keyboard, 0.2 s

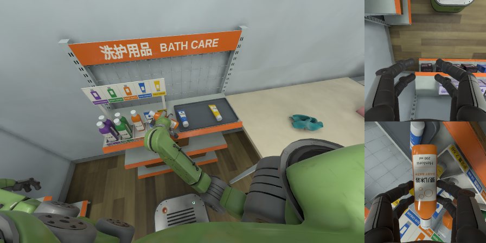R -103 531 407, -6 58 81, -53 67 -52, 42, tips 18 -29 146, 18 29 146, -18 29 146, -18 -29 146. L -634 590 49, 0 100 0, 21 0 -98, 42, tips 19 29 146, 18 -29 147, -18 -29 146, -18 29 147. Base. Camera 665, 0 80 60, 100 0 0

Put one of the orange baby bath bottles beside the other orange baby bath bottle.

R> a22 s6 i3 e4 j7 x15
